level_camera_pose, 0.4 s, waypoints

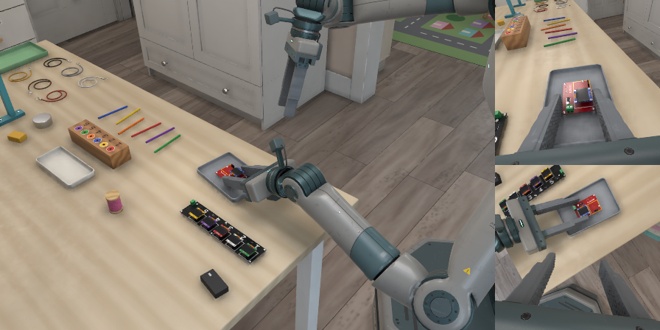R 67 641 1019, -24 94 -25, -11 23 97, 70. L -58 798 957, -57 46 68, 77 0 64, 49. Camera 1581, -2 62 78, 100 4 0
R517660505476594475489523597070 L485699489443546568577500564049

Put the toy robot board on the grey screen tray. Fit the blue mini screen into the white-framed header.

L485700489443546568577500564063
